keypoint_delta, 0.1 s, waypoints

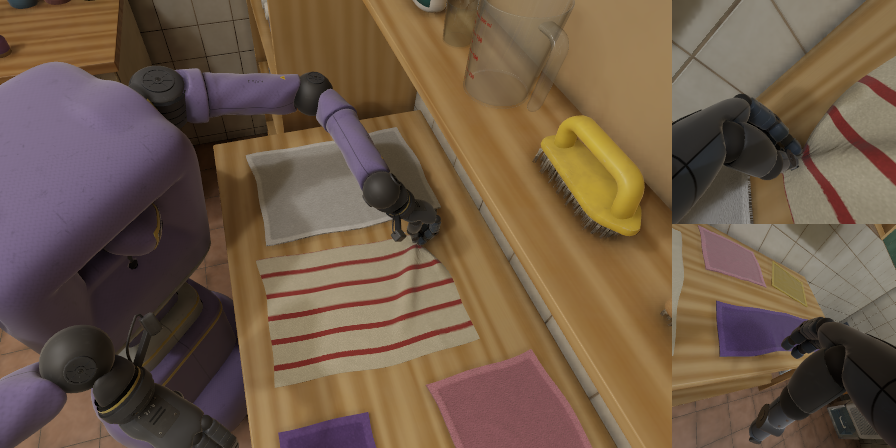R -189 646 139, 0 100 0, 86 0 -51, 83, tips 17 -11 104, 26 92 107, 7 92 107. L 186 805 577, 2 100 0, -95 2 -32, 0, tips 16 -32 106, 26 -41 106, 7 -41 106. Camera 821, 0 80 61, 100 0 0

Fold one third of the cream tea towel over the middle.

R501500500 L496485498494501501503501504t506460476i500525482m500515491
